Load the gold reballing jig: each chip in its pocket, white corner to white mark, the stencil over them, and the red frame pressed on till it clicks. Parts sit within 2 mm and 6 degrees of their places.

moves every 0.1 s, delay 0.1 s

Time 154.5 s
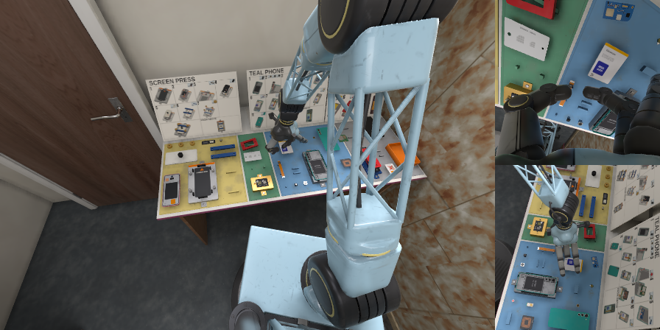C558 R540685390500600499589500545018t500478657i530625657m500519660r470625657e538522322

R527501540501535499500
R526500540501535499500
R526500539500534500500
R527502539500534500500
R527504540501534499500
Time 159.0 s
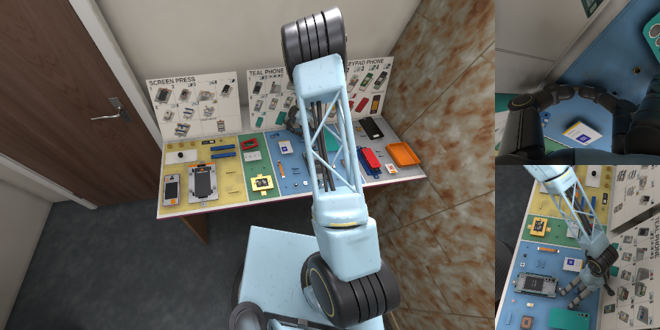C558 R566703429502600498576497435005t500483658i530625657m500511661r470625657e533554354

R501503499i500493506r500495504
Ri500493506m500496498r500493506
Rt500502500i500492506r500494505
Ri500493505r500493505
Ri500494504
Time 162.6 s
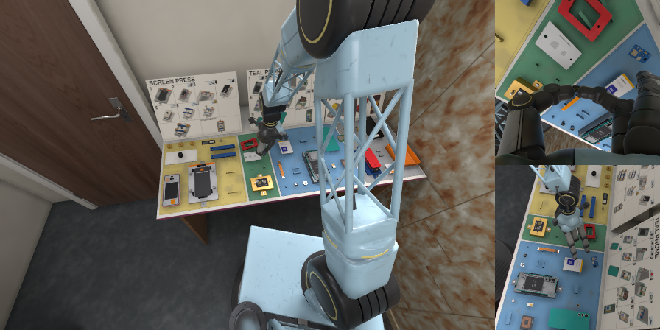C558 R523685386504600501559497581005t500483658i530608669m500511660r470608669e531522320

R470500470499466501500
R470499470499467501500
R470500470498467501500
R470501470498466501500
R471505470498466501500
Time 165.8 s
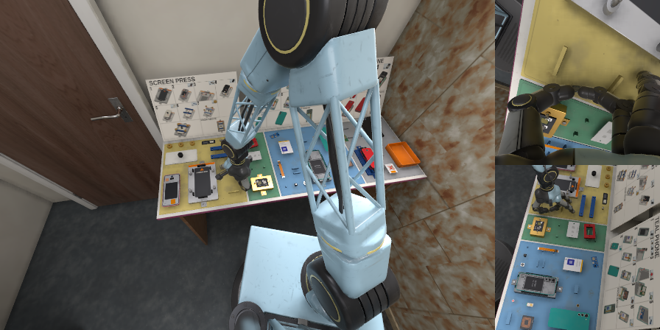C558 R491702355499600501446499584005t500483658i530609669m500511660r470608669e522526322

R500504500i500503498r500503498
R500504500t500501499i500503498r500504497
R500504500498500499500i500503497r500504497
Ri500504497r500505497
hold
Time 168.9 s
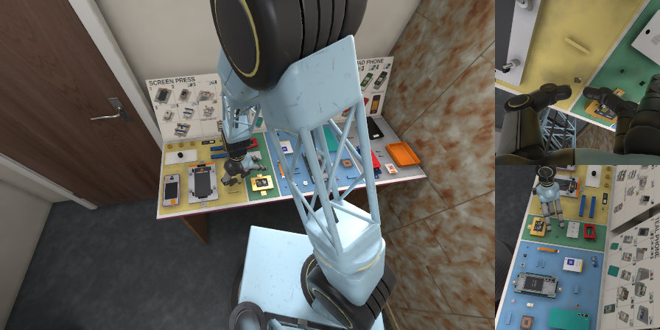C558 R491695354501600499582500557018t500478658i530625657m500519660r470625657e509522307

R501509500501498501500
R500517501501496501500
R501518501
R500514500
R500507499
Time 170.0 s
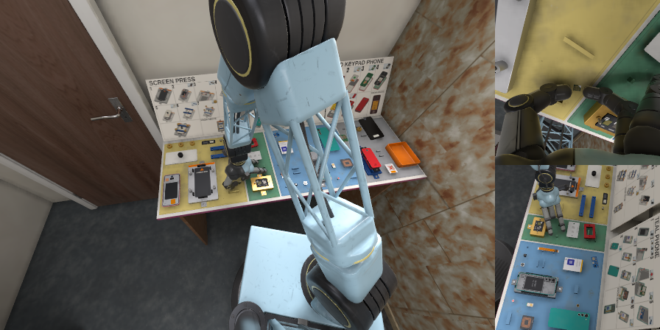C558 R492703354500600500580500560018t500478658i530625657m500519660r470625657e507526314

R500503500
R500502500
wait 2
Rt500503501m500497501
Rt500504501m500496501
hold
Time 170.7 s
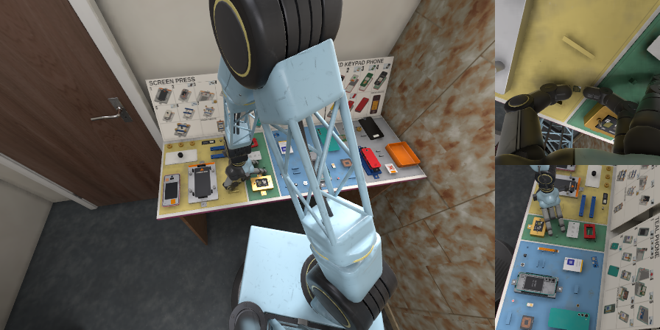C558 R492704354500600500580500560015t500480658i530625657m500518660r470625657e507527315

Rt500504500m500495500
Rt500504500m500495500
Rm500495500
Rt500503500m500496500
Rt500499500m500500501
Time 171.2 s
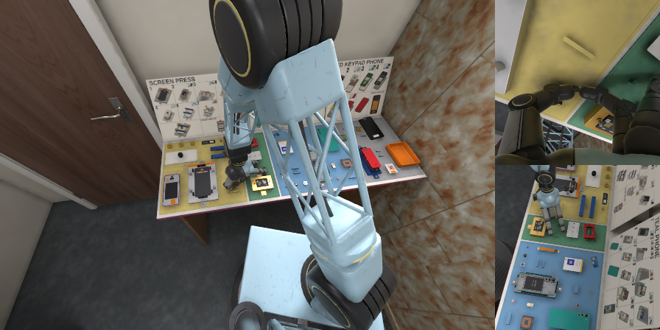C558 R492704354500600500580500560007t500483658i530625657m500513660r470625657e507527315

Rt500501499i500498501m500497499r500497503
Ri500495504r500494505
Rt500502499i500493506m500497499r500493506
Ri500492506r500494505
Ri500492506r500493506
R500502500500499501500
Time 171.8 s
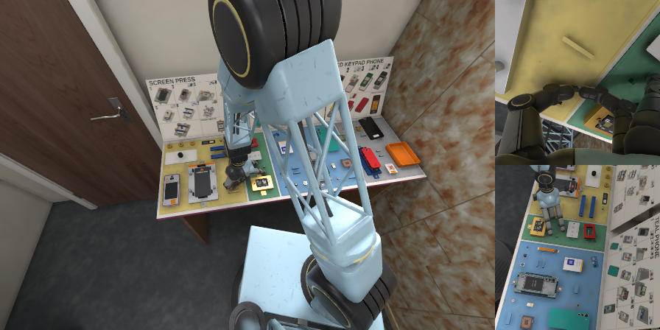C558 R492704354500600500580500560006t500483658i530621661m500512660r470621661e507527315

Ri500492506r500495504
hold
R500500500499500500500
R500499499499500501500i500492506
R499498499i500492505m500497498
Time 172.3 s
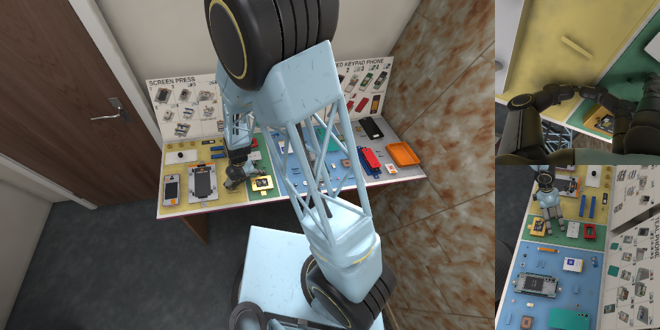C558 R492703354501600501580498561006t500483658i530617663m500512660r470617664e505527313

R500497499i500493505
R499496499i500494504
R499493500i500495503
R500490500499500501500
R501487500
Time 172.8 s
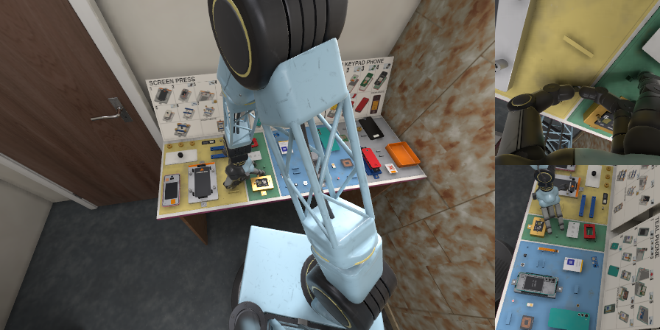C558 R492701354500600500579500561006t500483658i530608669m500512660r470613667e508525312

R501489500
R500495500
hold
hold
hold
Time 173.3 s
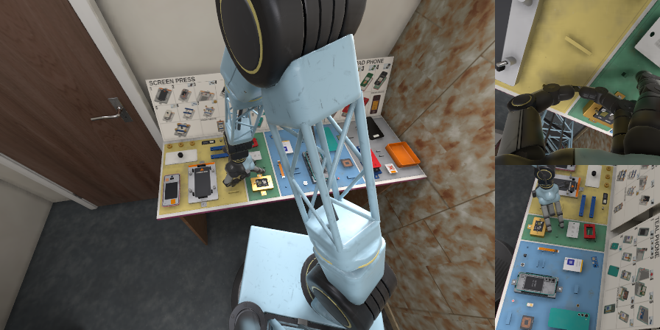C558 R492697354500600500580500561006t500483658i530607669m500512660r470613667e510523310

R504489500
R508478500500498500500
R515474499500487500500
R521478499500474500500
R527485499500468500500
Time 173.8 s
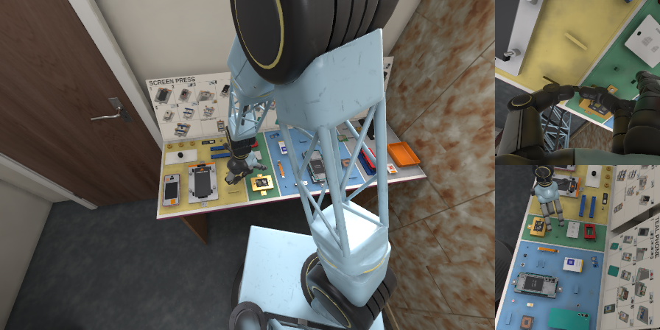C558 R495690354499600500574500567006t500483658i530608669m500512660r470613667e515518305

R530491498500466500500
R532497498500465500500
R532502499499466500500
R530509498499467500500
R526515498500468500500
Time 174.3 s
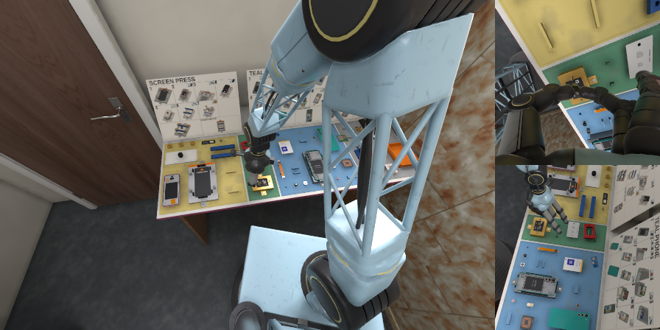C558 R512686353499600500514500599006t500483658i530608669m500512660r470613667e534514307

R519518499500478499500
R511517499500489499500
R504511500500496500500
hold
R501500500
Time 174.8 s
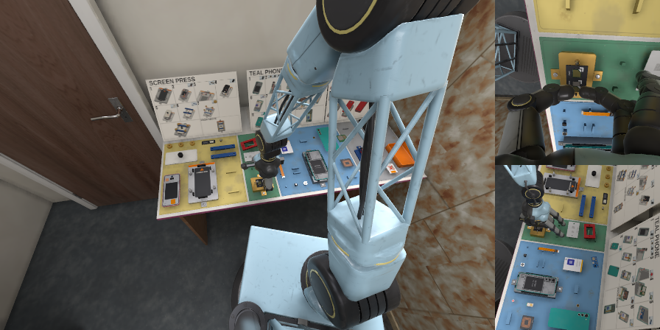C558 R520694352500600499485501599006t500483658i530608669m500512660r470613667e537517313

hold
hold
R501501499
R501503498501500500500
R501505499
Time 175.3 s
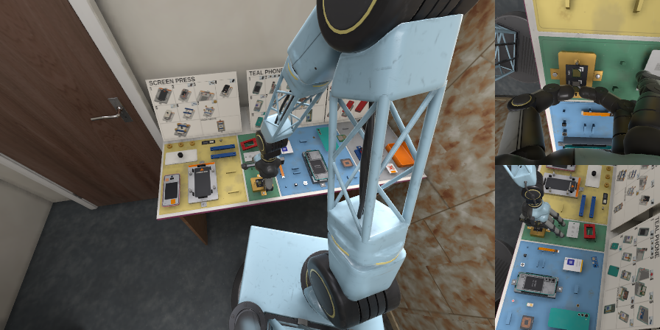C558 R520694352500600500486500599006t500483658i530608669m500512660r470613667e536517314

R501505500
R500504500
R500504500
R500503500
R500503500
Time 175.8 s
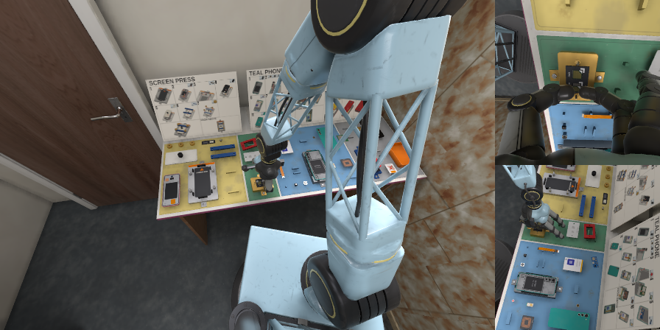C558 R520697352500600500486500599006t500483658i530608669m500512660r470613667e535519316

R500502499
R500502499
R500502500
R500502500
R500502500
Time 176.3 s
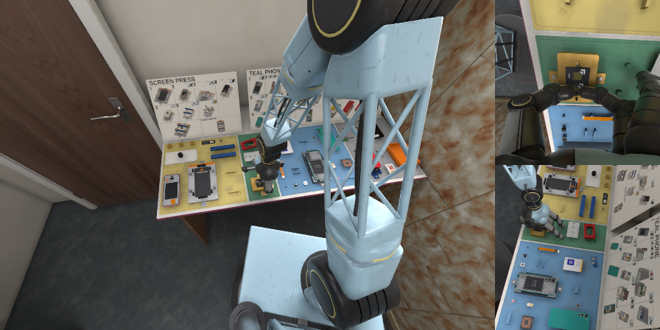C558 R520698352500600500486500599006t500483658i530608669m500512660r470613667e535519317

R500500500
hold
hold
hold
hold
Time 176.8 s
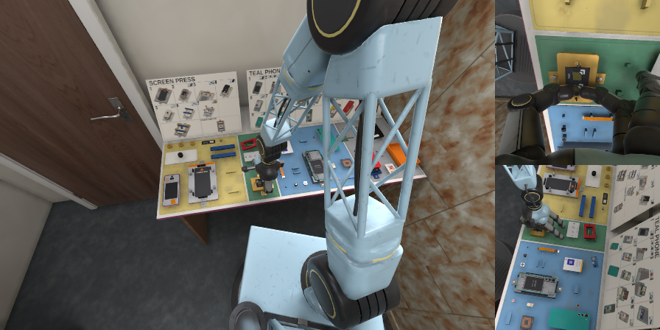C558 R520698352500600500486500599006t500483657i530608669m500513660r470613667e535519317

hold
Rt500501500m500498499r500501499
Rt500501500m500499500r500501500
Rt500499500m500501500r500501500
hold
Rt500498500m500502500
Rt500498500m500502500
Rt500495500m500504500
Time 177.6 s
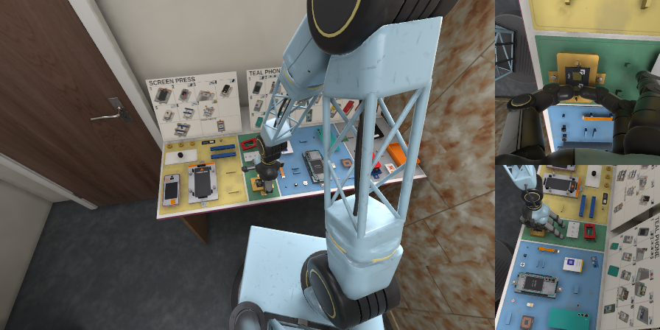C558 R520698352500600500486500599008t500482657i530608669m500514660r470613667e535519317

Rt500495500m500503500
hold
Rt500499500
R500499500
R500497500t500501500
R500494500i500506497m500501500r500504497
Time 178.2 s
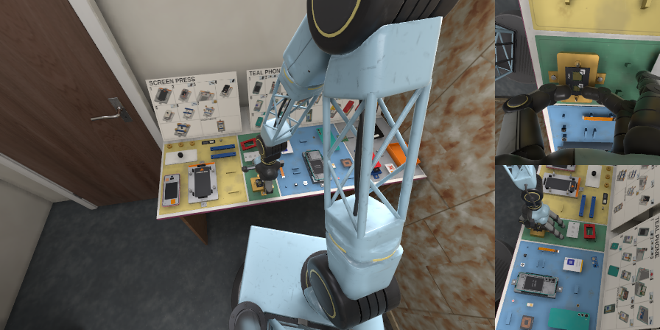C558 R520698352500600500486500599016t500478657i530608669m500517660r470612667e535519317

R501492500i500511493r500507494
R501490500i500513491m500501500r500506495
R500488500i500510492r500505496
R500490500i500507494r500506495
R500494500t500501501r500505496
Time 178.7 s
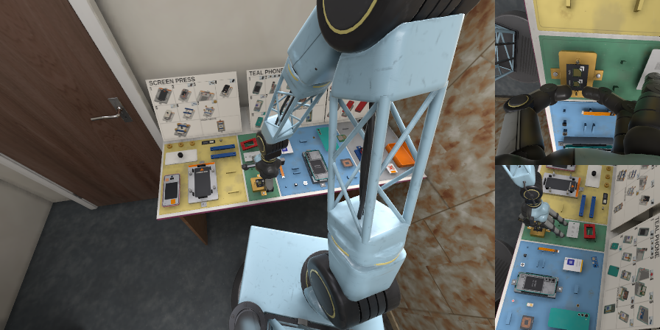C558 R520693352500600500486499599016t500478657i530621660m500518660r470615665e536516313

Ri500503497r500505496
Rm500501500r500505496
Ri500503497r500505496
R499499505t500497500i500504496m500504500r500504496
R495498515t500493500m500507501
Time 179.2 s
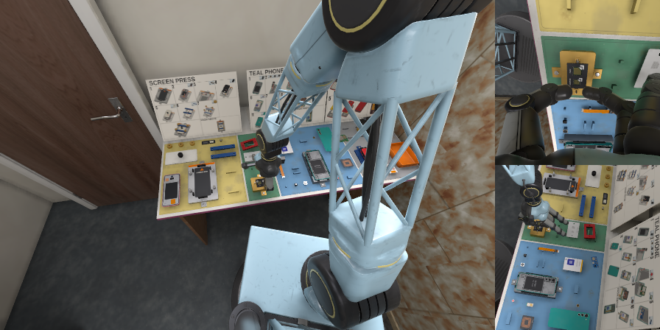C558 R520692352500600500486500599016t500479658i530622660m500518660r470622659e537516311

R491497527500499500500t500490500m500510500r500503497
R487498538t500488501m500511500r500505496
R484498545500499500500t500489500m500511500r500503497
R483500548500499500500r500503497
R484501546500499500500m500504500r500501499
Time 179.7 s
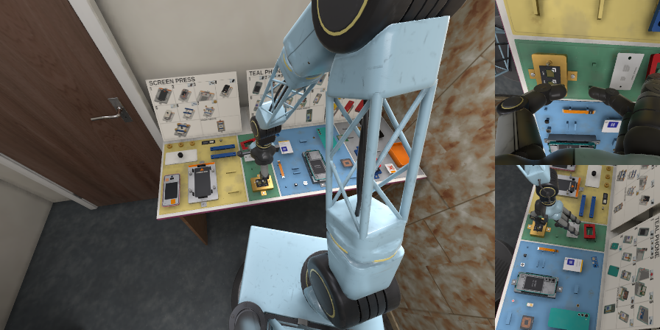C558 R514691370500600500484500599043t500466658i530622660m500532660r470624658e535521320

R486502540500499500500
R489503533
R492505525501499500500
R495505516
R497503507
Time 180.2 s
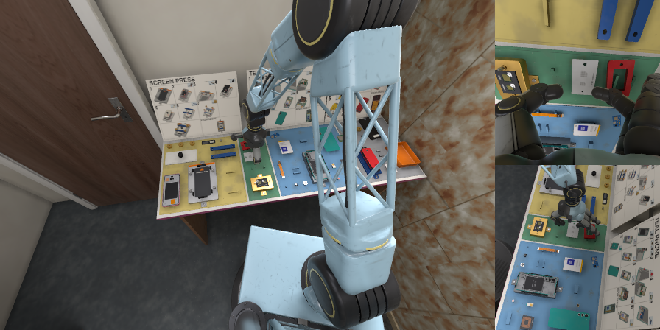C558 R508692388500600499483501598048t500463658i530622660m500535660r470625656e533528328

hold
hold
R500507500
R500513501500501500500
R500517501
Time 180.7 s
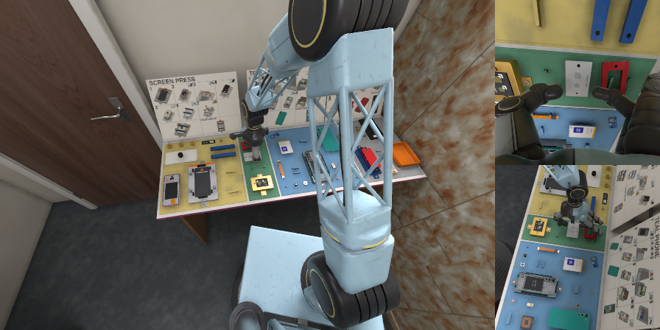C558 R507695390500600500483500598048t500463658i530622660m500535660r470625657e531530331

R500516500501501501500
R500513499
R500509500
R500505500
R500501500
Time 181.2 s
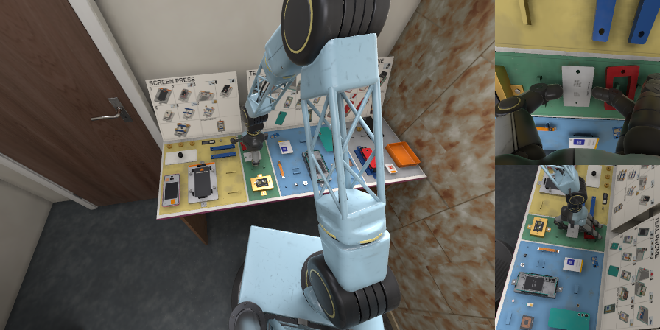C558 R507701390500600500484500599048t500463658i530622660m500535660r470625657e530533334

R500500500
hold
Rm500501501
Rt500501500i500503497m500499501
R500500502t500504500m500496500
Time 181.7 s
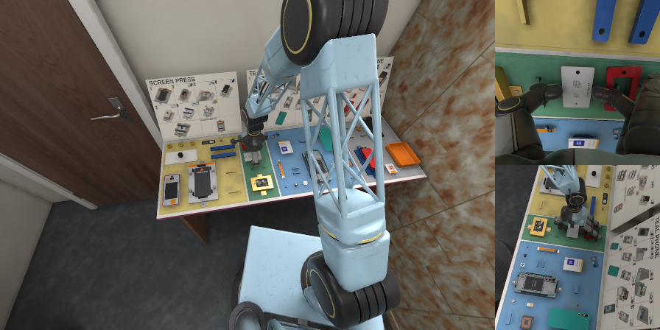C558 R507702390500600501484499599048t500463658i530622660m500534660r470625657e530534335

R499500504t500501500i500501499m500497499r500497502
R499501504t500501499i500499500r500494505
R500501502t500501499i500499501r500493506
Ri500499500r500494505
Ri500501499r500494505
